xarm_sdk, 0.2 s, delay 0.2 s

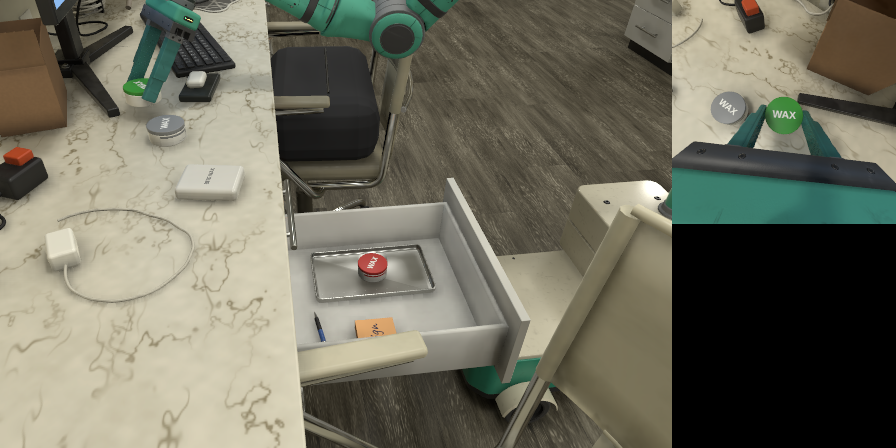R 808 -68 410, 48 28 -83, 50 -86 0, 65. Camera 573 919 837, -10 -78 -62, -99 13 0
arm.set_servo_cartesian([807.9, -68.0, 410.1, -179.8, -34.1, 30.2])
arm.set_gripper_position(431)

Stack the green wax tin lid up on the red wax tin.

arm.set_servo_cartesian([764.0, 6.5, 459.0, -179.9, -39.1, 23.6])
arm.set_gripper_position(365)
